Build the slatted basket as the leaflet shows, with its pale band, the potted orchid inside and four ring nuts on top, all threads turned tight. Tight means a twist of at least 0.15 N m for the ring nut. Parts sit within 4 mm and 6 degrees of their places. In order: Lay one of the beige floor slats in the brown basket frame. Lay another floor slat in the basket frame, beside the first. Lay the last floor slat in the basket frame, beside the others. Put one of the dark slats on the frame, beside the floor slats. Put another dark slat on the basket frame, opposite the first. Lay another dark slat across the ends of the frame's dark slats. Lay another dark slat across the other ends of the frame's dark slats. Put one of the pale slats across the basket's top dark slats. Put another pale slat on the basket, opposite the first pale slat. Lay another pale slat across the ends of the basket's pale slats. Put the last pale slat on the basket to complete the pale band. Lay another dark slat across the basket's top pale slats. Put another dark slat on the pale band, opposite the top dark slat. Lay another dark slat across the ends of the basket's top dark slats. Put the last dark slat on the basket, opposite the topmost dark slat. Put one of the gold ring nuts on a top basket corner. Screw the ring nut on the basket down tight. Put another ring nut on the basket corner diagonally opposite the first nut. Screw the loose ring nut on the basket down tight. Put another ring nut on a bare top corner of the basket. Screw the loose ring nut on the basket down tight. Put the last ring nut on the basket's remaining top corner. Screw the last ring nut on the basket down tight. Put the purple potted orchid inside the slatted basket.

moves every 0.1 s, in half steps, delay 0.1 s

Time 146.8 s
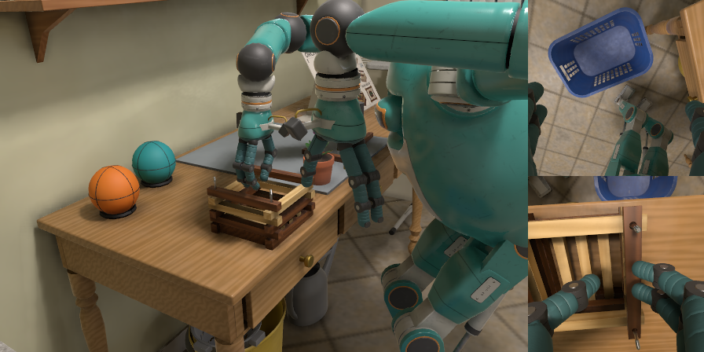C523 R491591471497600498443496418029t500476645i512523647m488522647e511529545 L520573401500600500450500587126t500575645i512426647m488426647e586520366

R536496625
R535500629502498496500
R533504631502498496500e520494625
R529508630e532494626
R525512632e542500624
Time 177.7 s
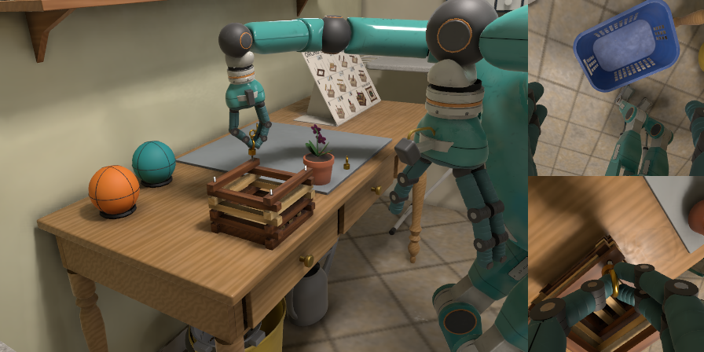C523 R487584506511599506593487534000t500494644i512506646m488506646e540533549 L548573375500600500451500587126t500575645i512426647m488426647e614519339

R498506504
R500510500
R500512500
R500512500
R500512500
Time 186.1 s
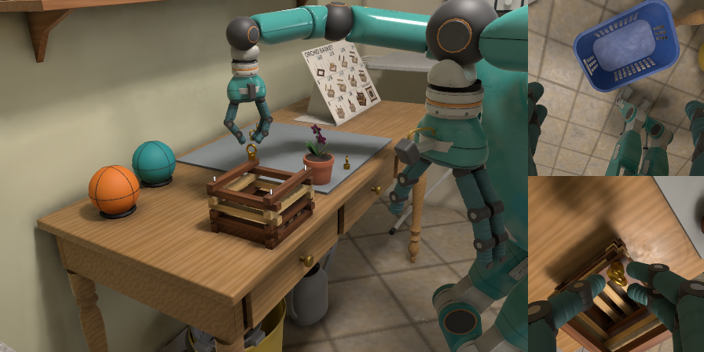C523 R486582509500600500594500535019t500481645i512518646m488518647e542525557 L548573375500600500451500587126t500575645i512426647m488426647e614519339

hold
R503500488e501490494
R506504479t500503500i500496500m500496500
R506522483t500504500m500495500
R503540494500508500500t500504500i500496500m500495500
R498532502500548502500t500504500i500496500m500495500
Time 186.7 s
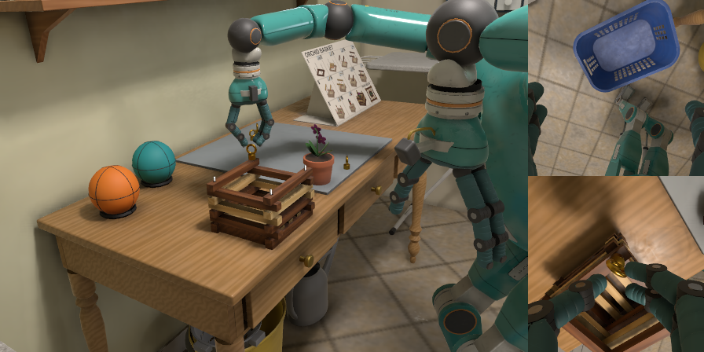C523 R487584506500600500594500535014t500484645i512515646m488515647e542525556 L548573375500600500451500587126t500575645i512426647m488426647e614519339

R494510501500590502500t500504500i500496500m500495500
R494500501500608502500t500504500i500496500m500495500e499494494
R496500502500612502500t500504500i500495500m500495500
R496500502500614502500t500505500i500494500m500495500e500490496
R496502504500614502500t500505500i500494500
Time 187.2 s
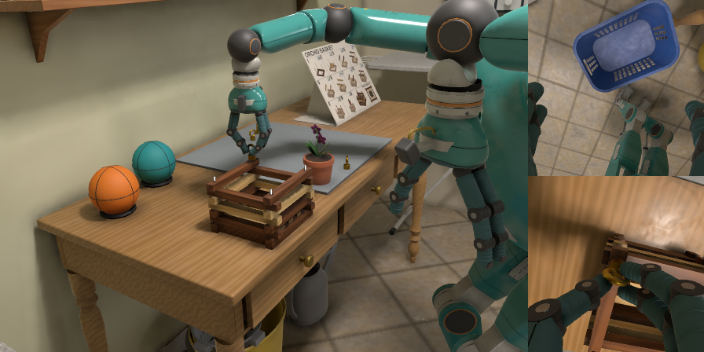C523 R486588506500600500592500461004t500489645i512511647m488508647e542526555 L548573375500600500451500587126t500575645i512426647m488426647e614519339

R495500506500614502500t500505500i500494499e500488496
R497500506500614502500t500506497i500494497m500495498
R497500508500614502500
R499502508500614500500e502488498
R501500508500614500500
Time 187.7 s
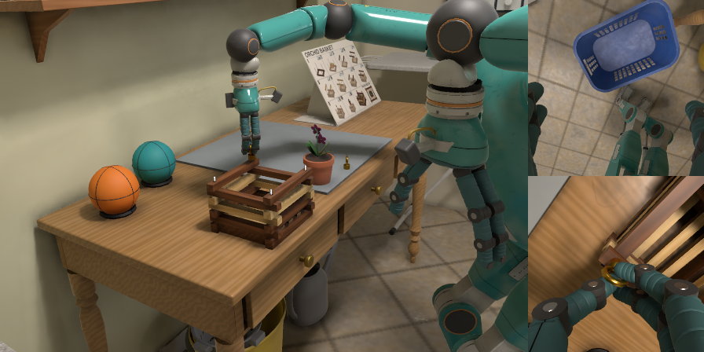C523 R485588507500600500511500401000t500494645i512507646m488503646e542524555 L548573375500600500451500587126t500575645i512426647m488426647e614519339

R501500506500614502500
R503500506500614502500
R506500505500614502500e504484502
R506500503500612502500
R506500503500614502500t500502499m500498499
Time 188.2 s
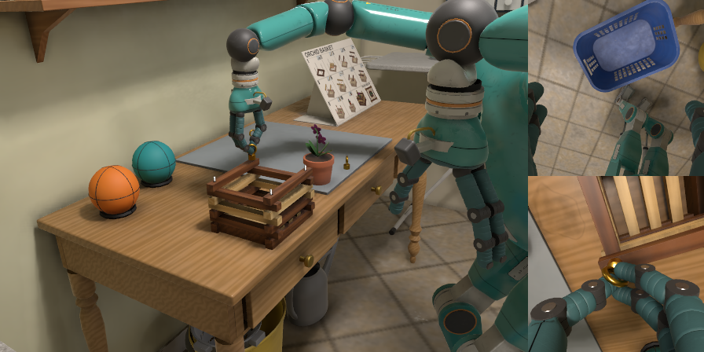C523 R485588509500600500419500442000t500494644i512507646m488503646e543521555 L548573375500600500451500587126t500575645i512426647m488426647e614519339

R506500501500614500500t500499500i500500499m500502500e504484498
R506500501500604500500t500492500i500507500m500509500
R504498500t500488501i500511501m500513501
R500492500500500500500t500488501i500512501m500513501
R496480500500450500500t500492501i500509501
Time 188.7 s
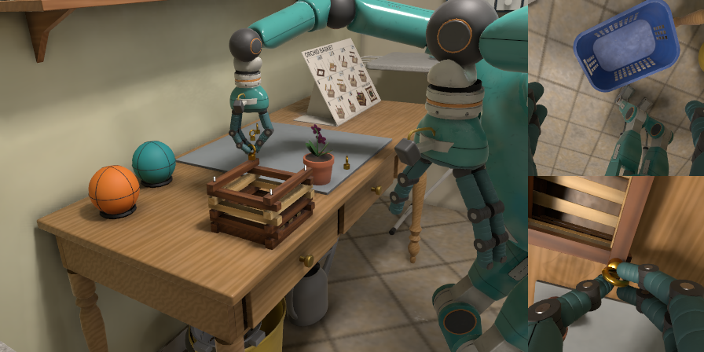C523 R487588509500600500403500525006t500487645i512511646m488510646e544518556 L548573375500600500451500587126t500575645i512426647m488426647e614520339

R494468499500418500500t500497500i500504500m500504500
R494472497500400498500i500501500e501494494
R496486496500392498500t500501500i500499500
R499494494500388498500
R500502496500388498500
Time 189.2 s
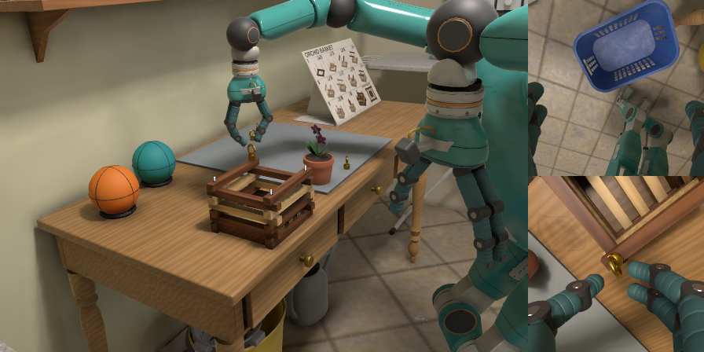C523 R486582508500600500411500454021t500480645i512519647m488518647e544517555 L548573375500600500451500587126t500575645i512426647m488426647e614519339

R500500496500388500500e496508500
R500500496500388500500
R502500496500386498500
R504502498500386498500e500508504
R502500500500388498500
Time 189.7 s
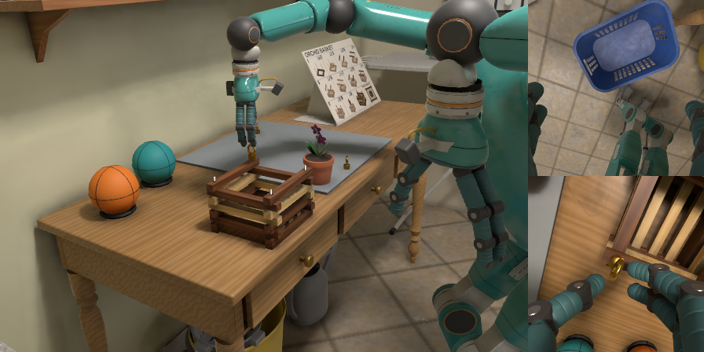C523 R486582507500600500495500400020t500481645i512518647m488518647e543521556 L548573375500600500451500587126t500575645i512426647m488426647e614519339

R502500502500388500500
R502502502500386498500e501508506
R500498504500388498500
R500498504500388500500
R498500504500388500500e500506504
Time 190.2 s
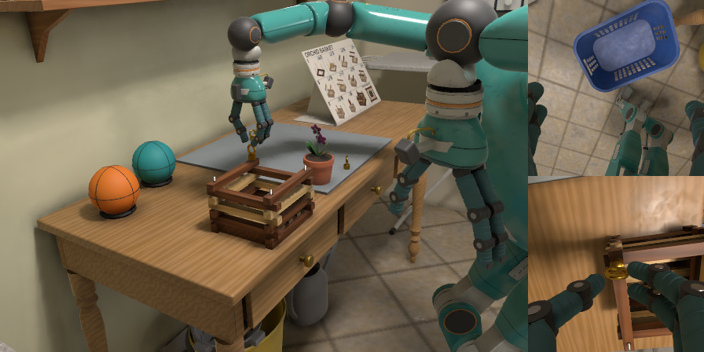C523 R486582508500600500584500446020t500481645i512518647m488518647e543523557 L548573375500600500451500587126t500575645i512426647m488426647e614519339

R496502504500388498500
R496500502500394498500
R498500502500434500500
R498500500500476500500
R500500500
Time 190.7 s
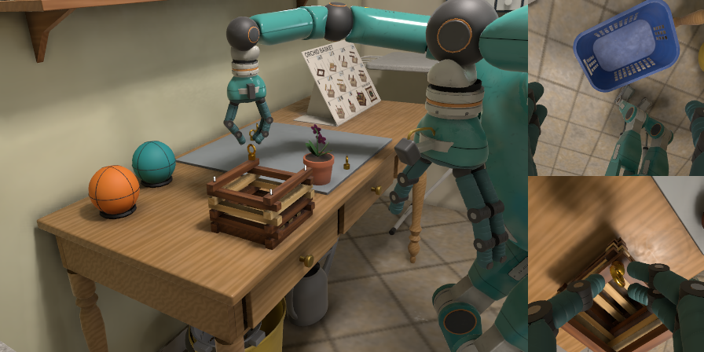C523 R486582509500600500594500533020t500481645i512518647m488518647e542526557 L548573375500600500451500587126t500575645i512426647m488426647e614519339

hold
R500504500m500499500
R500524500t500504499i500497499m500497499e500502500
R502540500502508500500t500502500i500498500m500498500e498512500
R504530500500550502500t500504499i500497499m500497499e498510504
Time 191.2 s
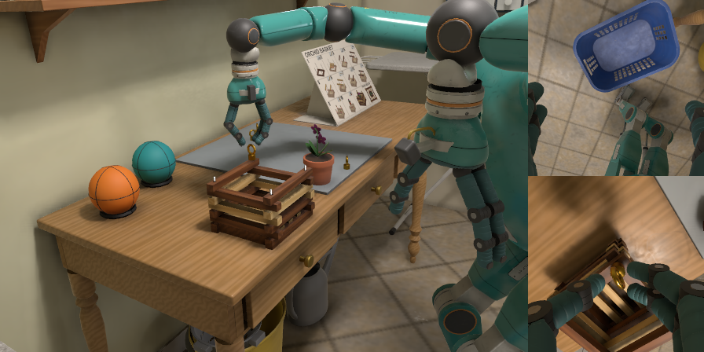C523 R486584509500600500594500535018t500482645i512518646m488517646e542526557 L548573375500600500451500587126t500575645i512426647m488426647e614519339

R504512500500594502500t500500501i500499500m500499500e502498504
R504498500500616502500t500502499i500498499m500498499e502492502
R506500499500620502500t500506498i500496499m500494498
R506500499500620502500t500511496i500493498m500490497e502492502
R504500496500620502500t500512495i500492497m500490496
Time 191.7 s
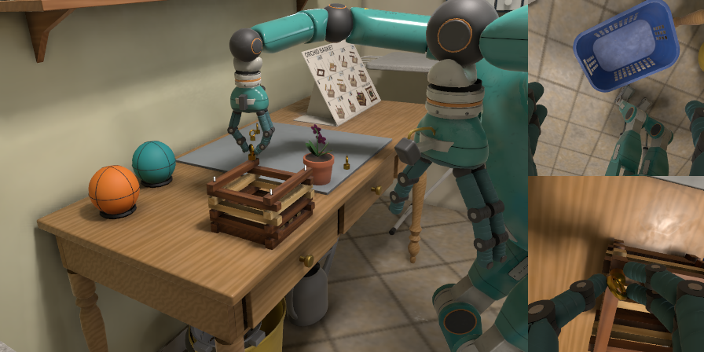C523 R487588509500600500590500457014t500484645i512514645m488516646e543527558 L548573375500600500451500587126t500575645i512426647m488426647e614519339

R503500494500622502500m500491497e501486494
R503500494500622502500t500506498i500496499
R503498494500620502500t500503500i500498500m500497500
R501498494498620502500e501486494
R499498494498620502500
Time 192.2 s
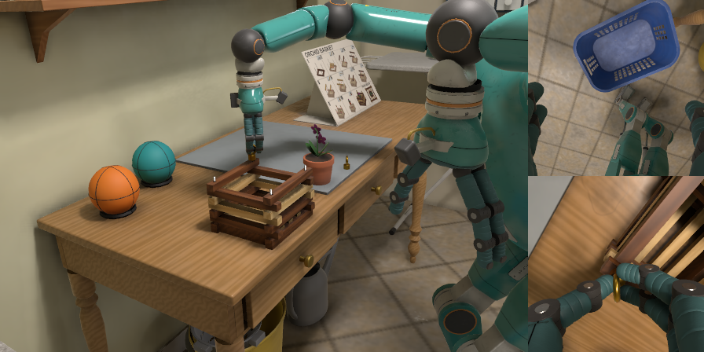C523 R488588508500600501500501400001t500491643i512509644m488509644e543524557 L548573375500600500451500587126t500575645i512426647m488426647e614519339

R497500494500622502500t500502499i500498500m500498500
R496500496500622500500t500502499i500499500m500499500e499490488
R494500495500620500500t500501500
R494500497500620502500m500499500
R494500499500620502500t500503499e501488492
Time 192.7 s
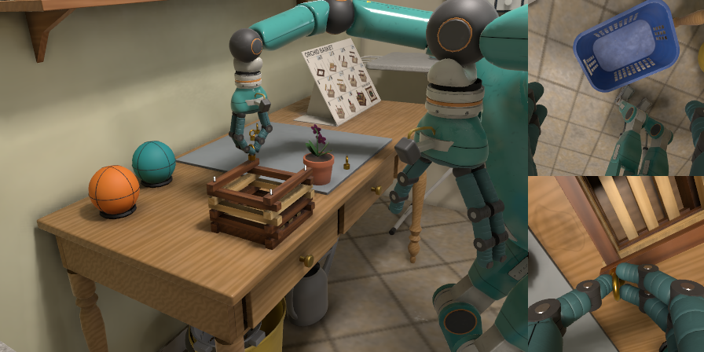C523 R487588506501600500410501456002t500490644i512508644m488510645e543521554 L548573375500600500451500587126t500575645i512426647m488426647e614519339

R494500501500620502500t500504499m500498500
R494500501500620502500t500505498i500499500m500497499
R494500503500620502500t500505498i500498500m500496499e501484490
R493500505500622502500t500506497i500497499
R495500506502620502500t500505498
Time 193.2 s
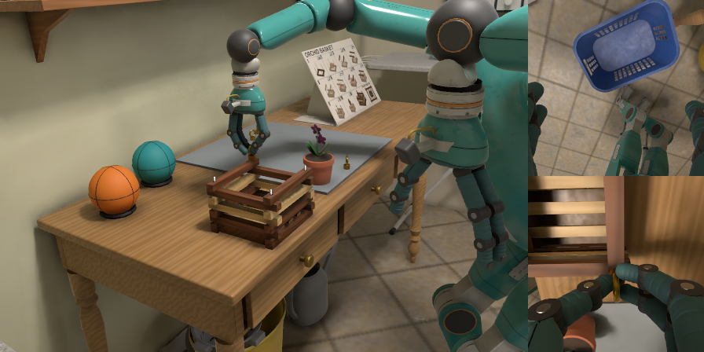C523 R485588506500600500421501562001t500491644i512508645m488509645e543518552 L548573375500600500451500587126t500575645i512426647m488426647e614519339

R497500506500620502500t500507497i500495498m500496498e501486494
R499500506500620502500t500508497i500494498m500495498
R499498508500618502500
R501498506500606502500e504484496
R501500506500592502500m500497499
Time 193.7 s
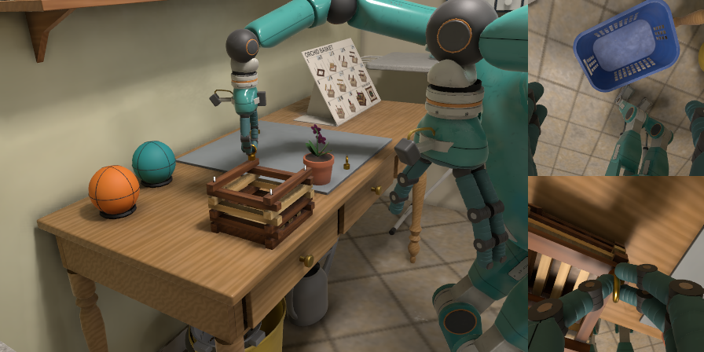C523 R485588508500600500521500598000t500492644i512507645m488507645e543515551 L548573375500600500451500587126t500575645i512426647m488426647e614519339

R502498504500574500500t500505498i500496499m500499500e506478487
R502498502500532500500t500501500i500499500m500499500
R500492500500488500500t500499500i500501500m500501500
R498476498500446500500t500497500i500503500m500503500e502492500
R498466496500416498500t500497500i500504500m500504500e502494500
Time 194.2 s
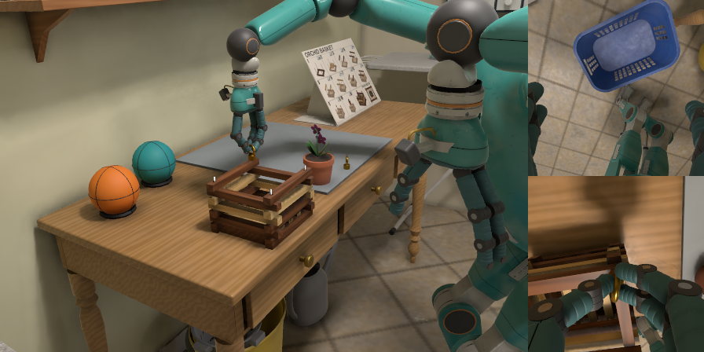C523 R485587508500600500561500579000t500491645i512507645m488507645e545511550 L548573375500600500451500587126t500575645i512426647m488426647e614520339

R499472494500396498500t500496500i500505500m500505500e498504502
R501492494500384498500t500494500i500506501m500507501e495514506
R501496494500380498500t500494500i500506501m500506501e497512506
R501498494500380498500t500496501m500505501
R505502494500380498500t500497501i500503501
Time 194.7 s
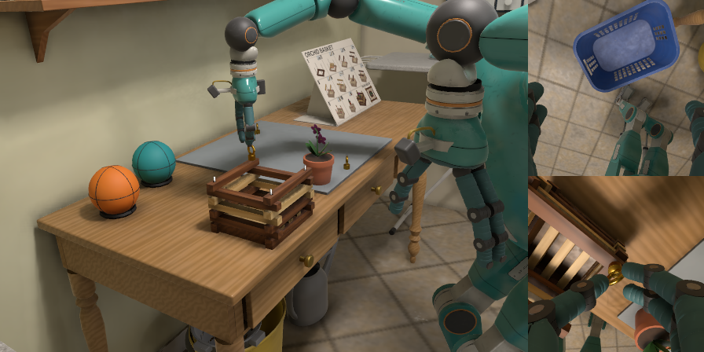C523 R485582507500600500471500596014t500484645i512514645m488515646e544512550 L548573375500600500451500587126t500575645i512426647m488426647e614519339

R505502494500380498500i500502501e499512508
R504500496500380498500
R506500497500380498500
R506500501500378498500i500501500e499510510
R506500501500380498500
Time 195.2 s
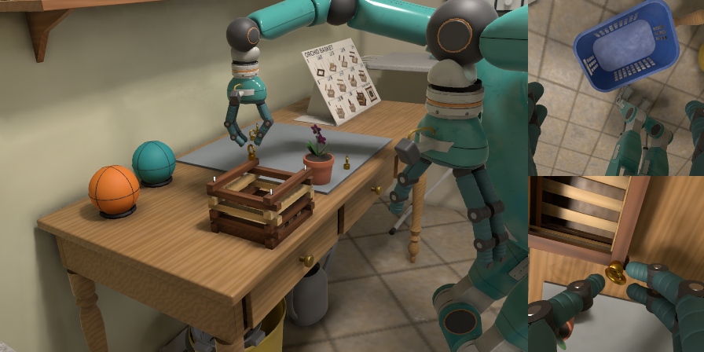C523 R486582506500600500401500516019t500481646i512517647m488517646e543516553 L548573375500600500451500587126t500575645i512426647m488426647e614519339

R506500501500380498500
R506500503500380498500e501508510
R504500504500380498500
R502500504500378498500
R501504506500378498500e499514510
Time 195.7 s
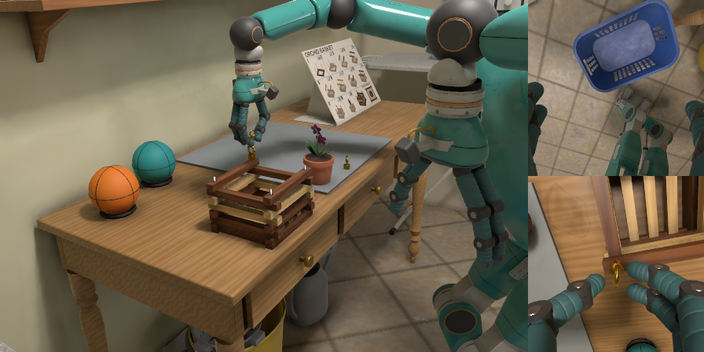C523 R487582507500600500443500418019t500481646i512518647m488517646e544518555 L548573375500600500451500587126t500575645i512426647m488426647e614519339

R499500506500380498500
R499498506500380498500e499508506
R497500506500380498500
R497500506500380498500e500508504
R496500504500380498500
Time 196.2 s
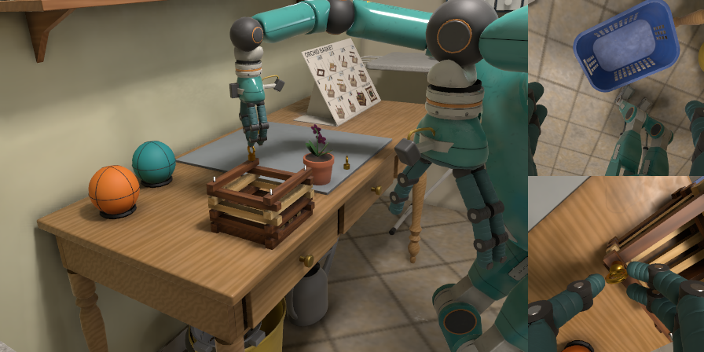C523 R487582508500600500549500413019t500481646i512518647m488517646e543522558 L548573375500600500451500587126t500575645i512426647m488426647e614519339

R494500501500380498500
R494502501500380498500e498508498
R494500501500380498500
R496500500500390500500
R498500498500432500500
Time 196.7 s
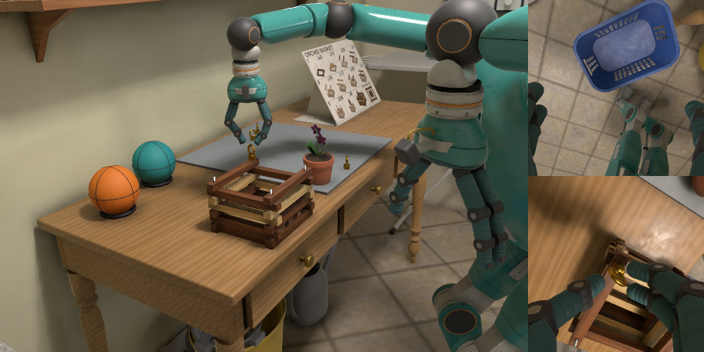C523 R486582509500600500600500495019t500481646i512518647m488517646e543524557 L548573375500600500451500587126t500575645i512426647m488426647e614519339

hold
R500500500
hold
R500506500t500501500i500499500
R500526500t500505498i500497499m500497499
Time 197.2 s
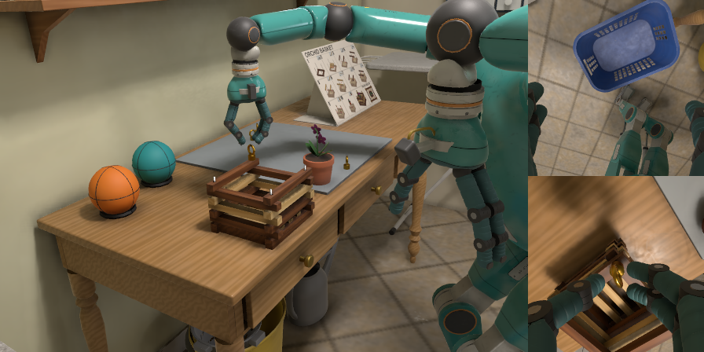C523 R486582509500600500594500535019t500481646i512518647m488517646e542525557 L548573375500600500451500587126t500575645i512426647m488426647e614519339

R500540500500510500500t500501500i500500501m500501500
R502530500500554500500t500503499i500498499m500498499e502502502
R504510500500598502500t500498501i500501501m500501501
R506498501500618502500t500503499i500497499m500498500
R506500499500620502500t500508497i500493498m500493498e502492502
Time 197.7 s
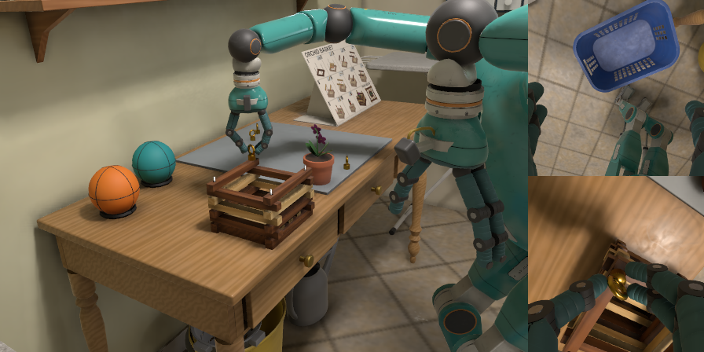C523 R486588509500600500599500487017t500483645i512517647m488518647e542527558 L548573375500600500451500587126t500575645i512426647m488426647e614519339

R504500498500620502500t500514494i500489496m500488496
R504500496500620502500t500514494i500491496m500488495e502486498
R505500494500622502500t500509497i500495498m500491497
R503496494500622502500i500496499
R501498494500620502500t500504499m500497499e501490494
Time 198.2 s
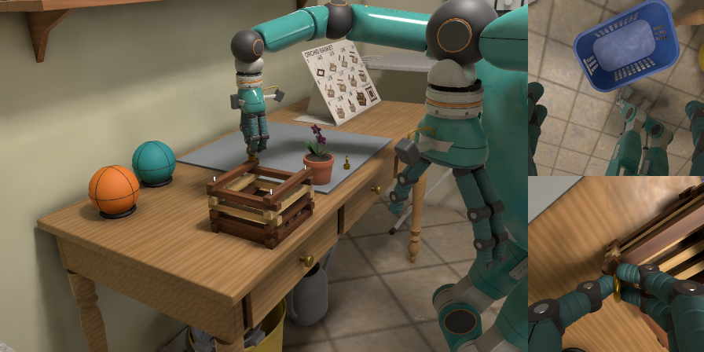C523 R487588508500600500531501405000t500492642i512508644m488509644e543524558 L548573375500600500451500587126t500575645i512426647m488426647e614519339

R501498494500620502500t500504499m500498500
R499498494500620502500t500503499i500497499e501484490
R497500494498620502500t500503499i500498500m500498500
R496500496498620502500t500502499
R494500495500620502500e499488488
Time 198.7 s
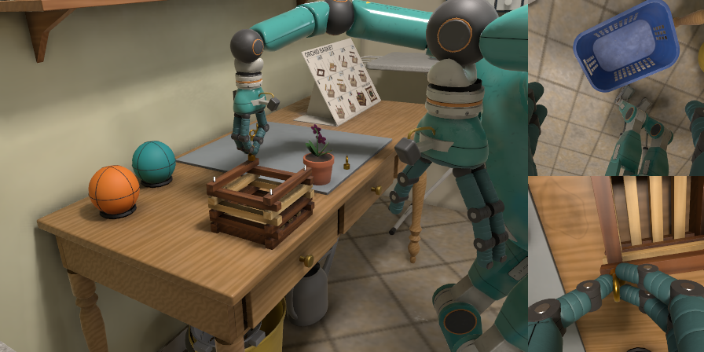C523 R487588507500600500436500423001t500491643i512508644m488510645e543522556 L548573375500600500451500587126t500575645i512426647m488426647e614519339

R494500497500620502500t500503500
R494500499500622502500t500504499i500498499
R494500501500622502500t500505498i500497499e501490492
R494500501500620500500t500505498i500496499m500497499
R494500503500620502500e501486490
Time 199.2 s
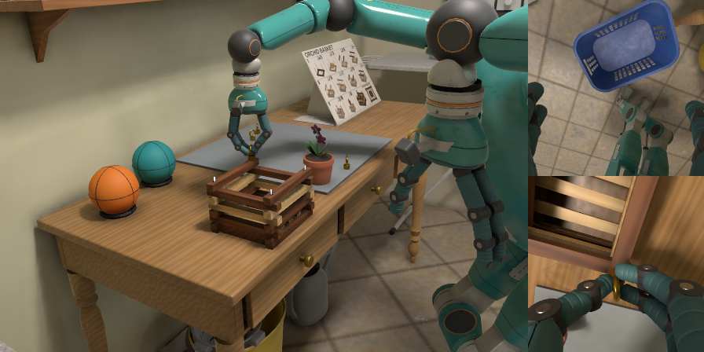C523 R486588506500600500406500535000t500491644i512507644m488509645e543519553 L548573375500600500451500587126t500575645i512426647m488426647e614519339

R495500506500620502500t500506498i500495498m500496499
R497500506500620502500t500507497i500495498m500496499e501484492
R497500506500622502500t500508496i500494497m500495498
R499500506500622502500
R499500508500618502500t500508497i500493497e502484496
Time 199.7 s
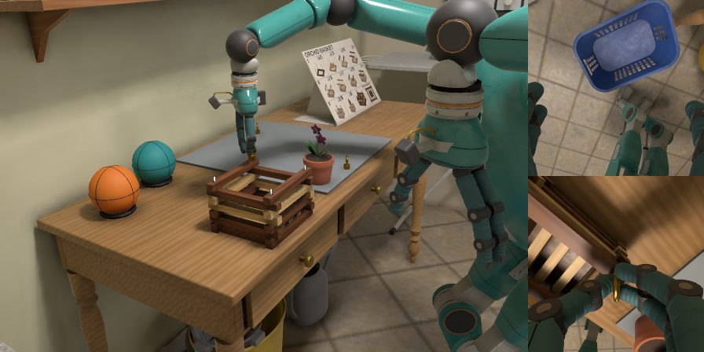C523 R485588507500600500491500600000t500491644i512507644m488508645e543516551 L548573375500600500451500587126t500575645i512426647m488426647e614519339

R501500508500610502500e505480493 Le500494502
R501500506500604502500m500497499e503478488
R504498504500564500500t500503499i500498499m500499500e505480491
R502496502500512500500t500499500i500501500m500501500 Le500506498
R498484498500462500500t500498499i500503500m500502500
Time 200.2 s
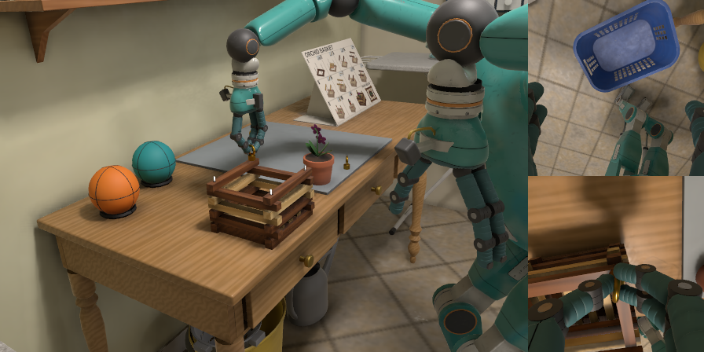C523 R485588508500600500565500576000t500491644i512506644m488508645e544511549 L548573375500600500451500587126t500575645i512426647m488426647e614518339

R498470496500426498500t500497500i500504501m500503500
R499466494500402498500t500496500i500505501m500504500e500498500
R499482494500388498500t500494500i500506501m500506500e498504500
R501494492500382498500t500494501i500507501m500506501e498510504
R501498494500380498500t500495501i500506501m500505501e495516506
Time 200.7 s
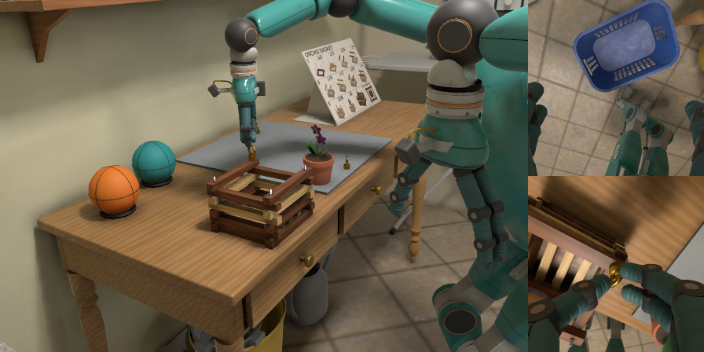C523 R485582507500600500491500600010t500485644i512512645m488513645e544511550 L548573375500600500451500587126t500575645i512426647m488426647e614519339

R503502494500380498500i500504501m500503501
R504502496500380498500m500502501e495516507
R504498496500380498500
R506500497500378498500e499508508
R506502499500378498500
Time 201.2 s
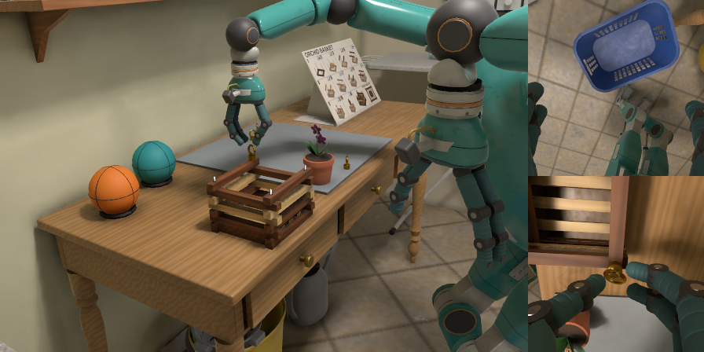C523 R486582506500600500406500535018t500482645i512517646m488517646e544515552 L548573375500600500451500587126t500575645i512426647m488426647e614520339

R504500500500380498500t500499500
R506502503500380498500e499510510
R506500503500380498500
R504498502500380498500
R504500504500380498500e499508508
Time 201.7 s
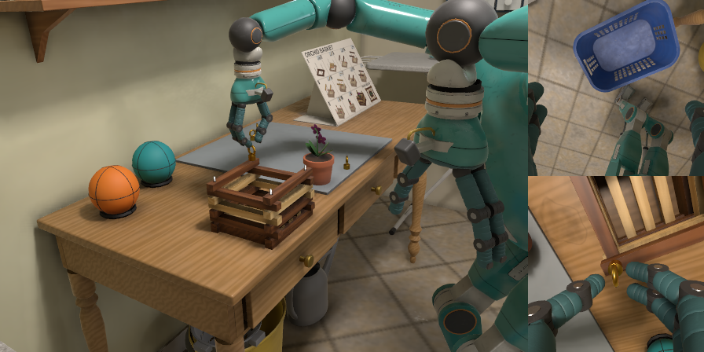C523 R487582506500600500428500431019t500481645i512517646m488518646e543518555 L548573375500600500451500587126t500575645i512426647m488426647e614520339

R503502506500380498500
R501500506500380498500
R499500506500380498500e499510506
R497500506500380498500
R496500504500378498500
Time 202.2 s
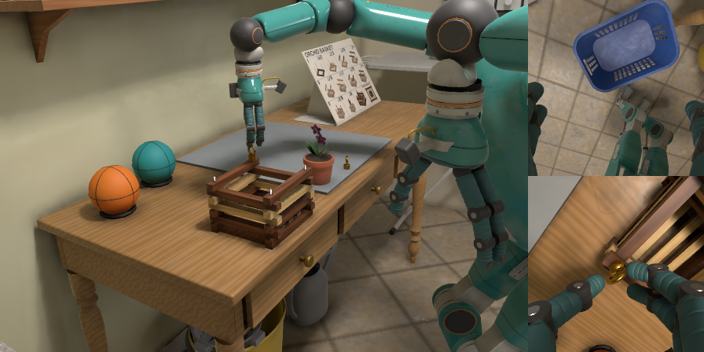C523 R487582508500600500530500405019t500481645i512517646m488518646e543521557 L548573375500600500451500587126t500575645i512426647m488426647e614520339

R496504504500380498500e498512502
R496500502500380498500
R494498503500380498500
R494498501500378498500e498504496
R494500499500380500500
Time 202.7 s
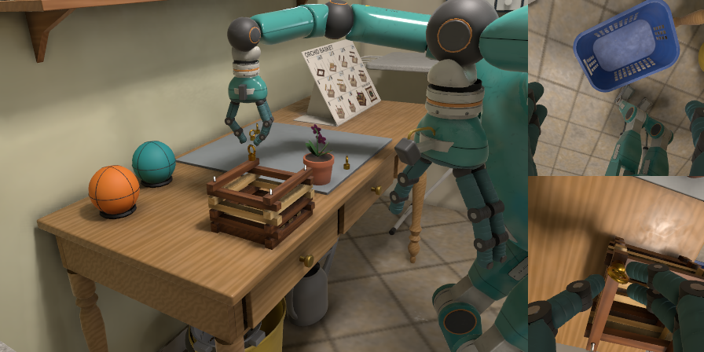C523 R486582509500600500599500486019t500481645i512517646m488518646e543524558 L548573375500600500451500587126t500575645i512426647m488426647e614520339

R496500498500414500500
hold
R498500500500492500500
hold
hold
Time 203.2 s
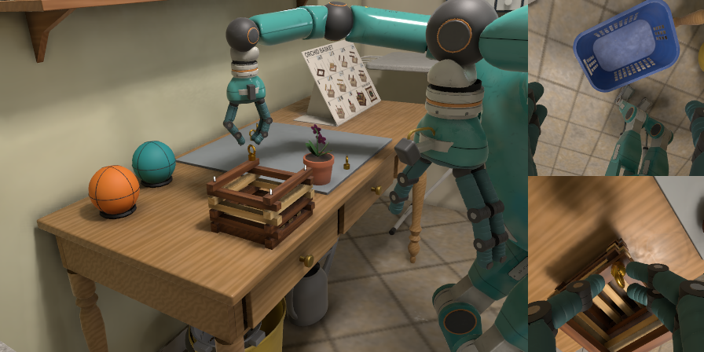C523 R485582509500600500593500536019t500481645i512517646m488518646e542525557 L548573375500600500451500587126t500575645i512426647m488426647e614519339

R502522500t500501500i500500501m500499500
R504542500500508500500t500502500i500499500m500498500
R506534501500550500500t500510497i500493498m500492498
R506510501500596502500t500504500i500496500m500496500e502494504
R506500501500616502500t500502499i500497499m500497499e506482505
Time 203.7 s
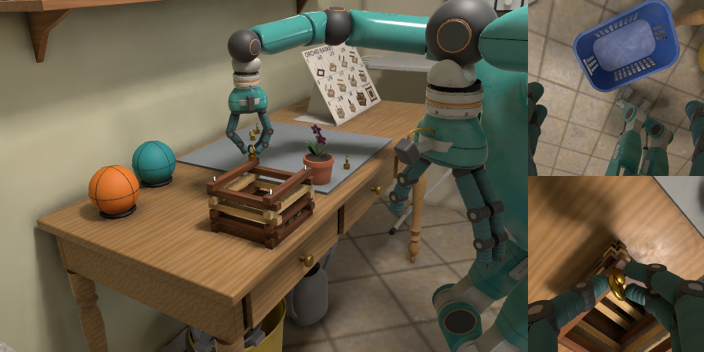C523 R486588509500600500599500511011t500486644i512514646m488515646e542528558 L548573375500600500451500587126t500575645i512426647m488426647e614519339

R506498499500620502500t500508497i500493498m500492497
R504500498500620502500t500517491i500487494m500485493
R504502498500620502500t500519490i500487494m500485493e498494498
R504500496500622502500t500515493i500489496m500487495
R503496494500622502500i500489496m500490497e501486494
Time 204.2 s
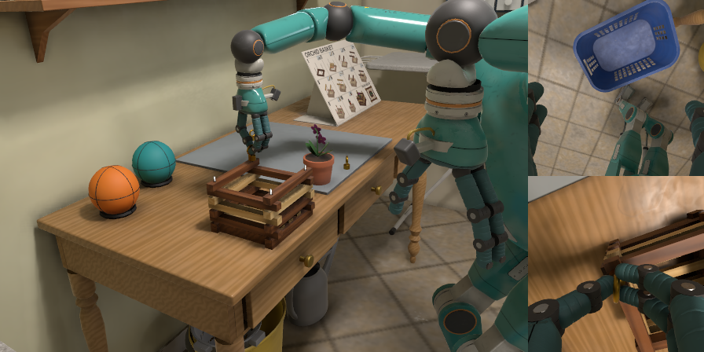C523 R487589508500600500554500416000t500493641i512508643m488507643e543525558 L548573375500600500451500587126t500575645i512426647m488426647e614519339

R501496494500620502500i500487494
R499498494500610502500t500510496i500490496m500494498e501488492
R500498496t500503499i500497499m500498499
R500492500500502500500t500499499i500502500m500501499
R500478502500452498500t500498499i500503500m500502499
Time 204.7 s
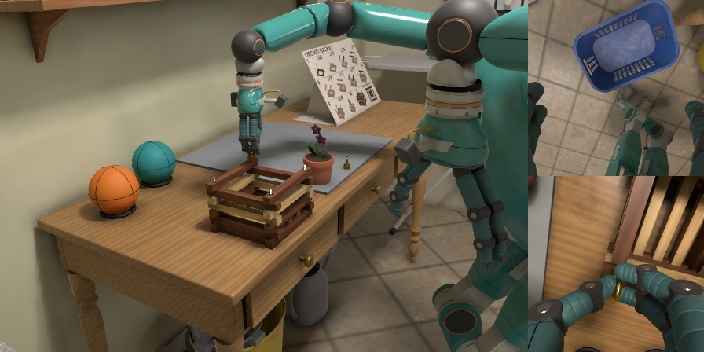C523 R488588507500600500476500403000t500493643i512507644m488506644e543523557 L548573375500600500451500587126t500575645i512426647m488426647e614519339

R500464504500418498500t500497499i500505500m500503499
R498470504500398500500t500497500m500501499e502490502
R494488503500386498500t500496501i500505501m500504501e500498498
R492498499500380498500t500494503i500505502m500506503e496510496
R493500495500380498500t500494503i500505502m500507503e498510496
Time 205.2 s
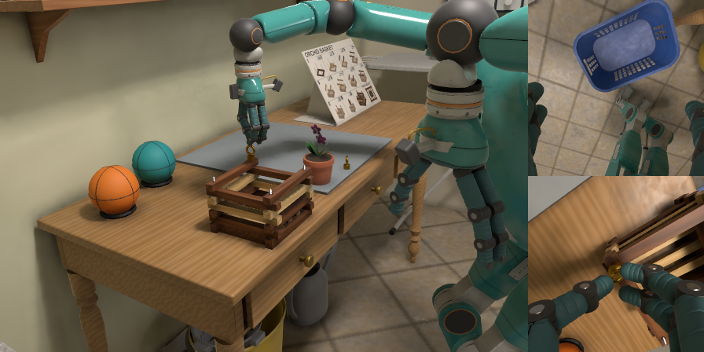C523 R487583508500600500547500412004t500489642i512512644m488510643e543522557 L548573375500600500451500587126t500575645i512426647m488426647e614520339

R496500496500380498500t500495502
R499500494500380498500t500496501i500503501m500504501
R503502492500380498500
R505500493500388500500e500502502
R504500496500430500500
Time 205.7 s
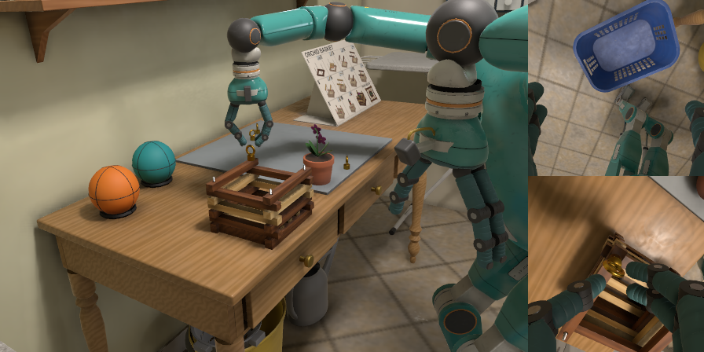C523 R486583507500600500600500504018t500482645i512517646m488517646e542525556 L548573375500600500451500587126t500575645i512426647m488426647e614519339

R500500500500474500500
hold
R500500500
R500504500500500500500t500503500i500496500m500496500
R498522500
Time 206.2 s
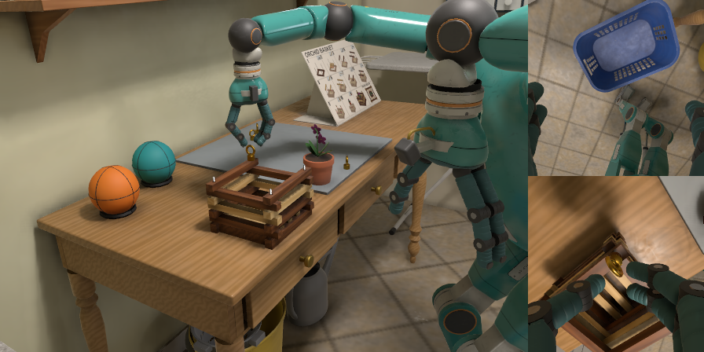C523 R487583506500600500594500535019t500481645i512517646m488517646e542525556 L548573375500600500451500587126t500575645i512426647m488426647e614519339

R494538499500506500500t500504500i500495500m500496500
R494530499500540500500t500504500i500495500m500496500
R496512500500576502500i500495500m500496500
R496500500500600502500t500504500i500495500m500495500e500492496
R496500502500612502500t500504500i500495500m500495500
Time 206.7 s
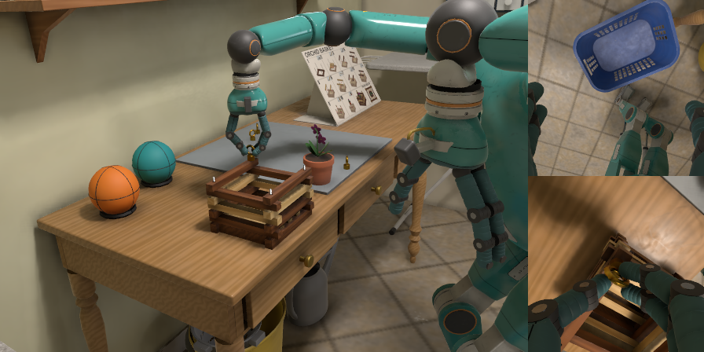C523 R486589506500600500600500498007t500487645i512510647m488511646e542528556 L548573375500600500451500587126t500575645i512426647m488426647e614519339

R494498501500616502500i500495500m500495500
R496500504500616500500t500504500i500495499m500495500e499494494
R496500504500616500500t500505500
R497500506500616502500i500499499e500488498
R499500506500616502500t500504498i500496498m500497499
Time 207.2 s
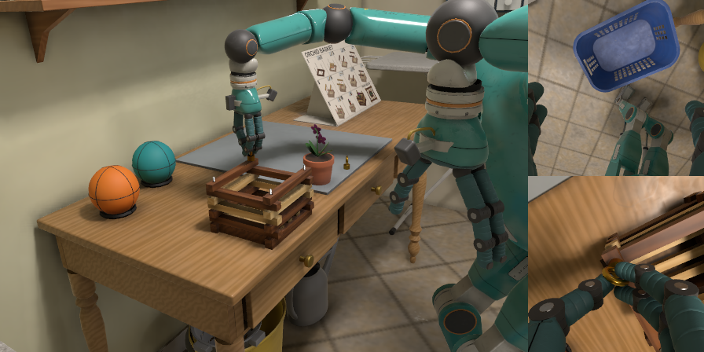C523 R484588507500600500545500411000t500491646i512507647m488505647e541526554 L548573375500600500451500587126t500575645i512426647m488426647e614519339

R499500506500616502500t500505497i500493498m500495498
R501502506500616502500t500506497e502490502
R503502506500616502500t500505498m500497499
R503504506500616502500e502488502
R506506505500616500500
